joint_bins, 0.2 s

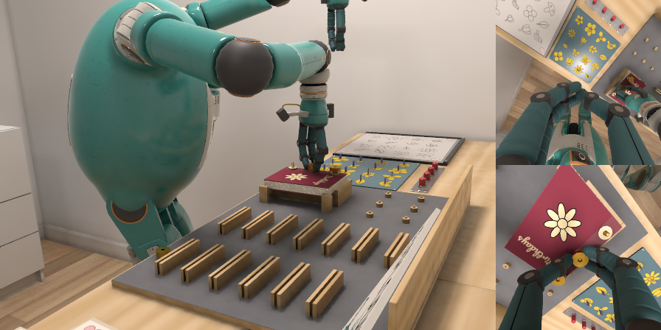R joints 58 68 -53 123 79 -91 -39, 369 -236 84, -1 0 -100, -25 97 0, 13, tips 0 -15 145, 12 15 146, -12 15 146. L joints 113 31 -67 74 -77 103 -21, 468 -18 336, 0 0 -100, -1 -100 0, 0, tips 0 5 144, 12 -4 147, -12 -4 147. Torso joints 479. Base. Camera 208 -1293 375, 1 97 -26, 100 -2 -5

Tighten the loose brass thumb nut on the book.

123 126 134 128 126 124 212 0 128 131 127 128 125 127 128 126 127 128 128 128 128 128 128 128 0 128 128 128 128 128 128 128 128 128 128 128 128 128
